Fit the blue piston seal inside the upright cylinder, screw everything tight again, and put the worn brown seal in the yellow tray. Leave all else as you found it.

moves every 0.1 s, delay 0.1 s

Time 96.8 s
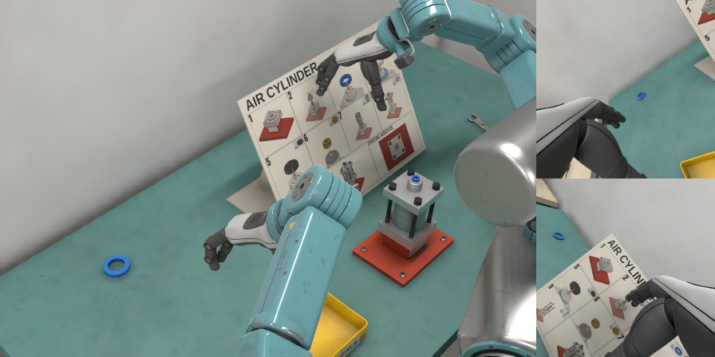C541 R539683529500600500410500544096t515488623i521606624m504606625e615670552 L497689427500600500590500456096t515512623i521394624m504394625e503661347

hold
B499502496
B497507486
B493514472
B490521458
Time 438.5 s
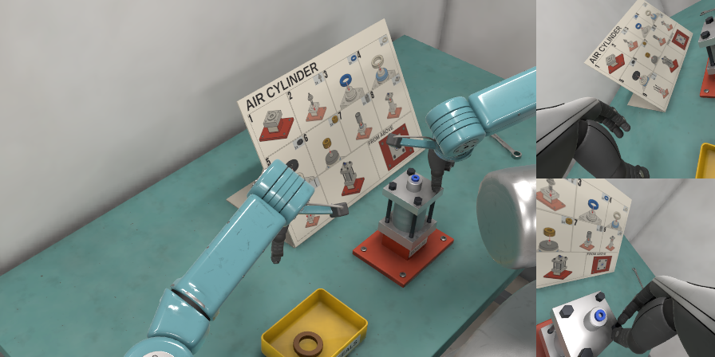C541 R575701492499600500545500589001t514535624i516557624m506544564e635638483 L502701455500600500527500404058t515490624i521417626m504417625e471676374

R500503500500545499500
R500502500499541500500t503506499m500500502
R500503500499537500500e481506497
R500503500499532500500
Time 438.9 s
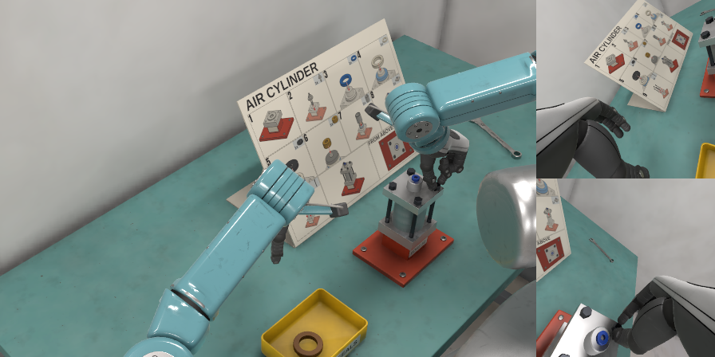C541 R575701492500600501589500546000t513535624i516557625m507543568e623639480 L502701455500600500527500404058t515490624i521417626m504417625e471676373

R499503500499528500500
R500503501499522500500t506506499e490503498
R500503500499514500500e493498495
R500503499499508500500
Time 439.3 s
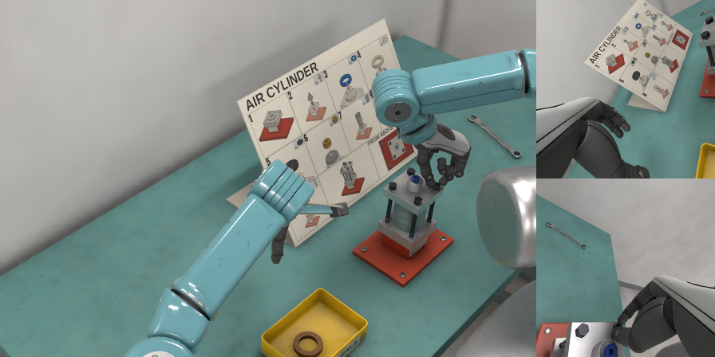C541 R575701492500600501599500510000t516536624i516557625m506544568e618640478 L502701455500600500527500404058t515490624i521417626m504417625e471676374

Rt502505498
R500503501
hold
hold
R500502500t501504499i500499499
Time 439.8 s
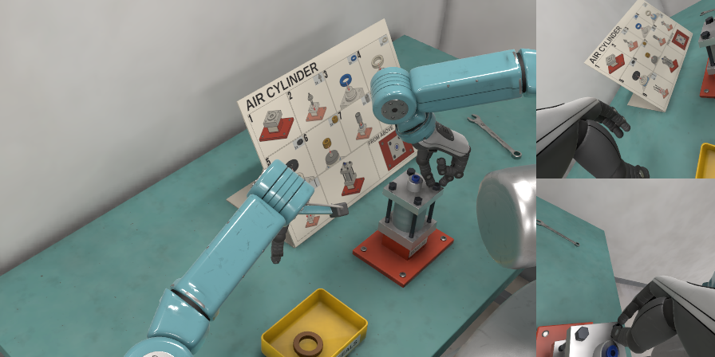C541 R575701492500600501600500507000t516536623i516557625m506544568e617640478 L502701455500600500527500404058t515490624i521417626m504417625e471676373

R500500500499496501500t500501500i500499500
R500497500499477501500t500499500i500501500e508491496
R499493500499456500500t500499500i500502500
R498489499499445500500t500498500i500503500
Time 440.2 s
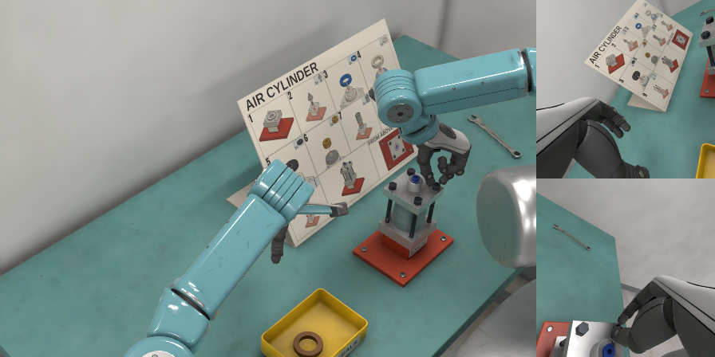C541 R575700492500600500593500538001t516535623i516558624m506544568e621637477 L502701455500600500527500404058t515490624i521417626m504417625e471676373

R497487499499443500500t499496500i499504500m500500502
R493485500500443500500t499496501i499504501e534491502
R488486500500443500500t499496501i499504501m500500502e534495504
R486491499500443500500m500500502
